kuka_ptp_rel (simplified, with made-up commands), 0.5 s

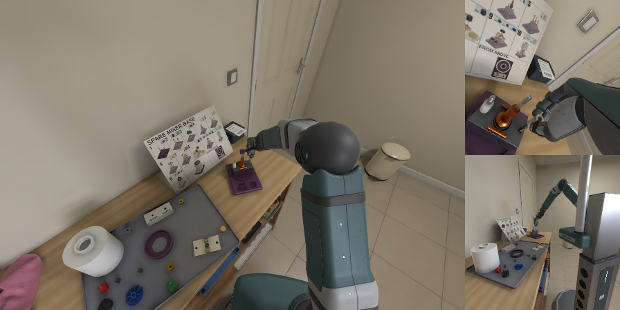R joints -20 35 98 6 1, 651 232 145, 5 3 -100, 94 33 5, 7, tips 16 36 124, 24 57 126, 7 57 125. Torso joints 686. Base. Camera 19 190 780, 69 15 -71, 21 -98 0

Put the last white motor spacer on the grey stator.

PTP_REL {A1 -0.03, A2 4.12, A3 0.20, A4 -4.32, A5 0.02}
GRIP(0.0)
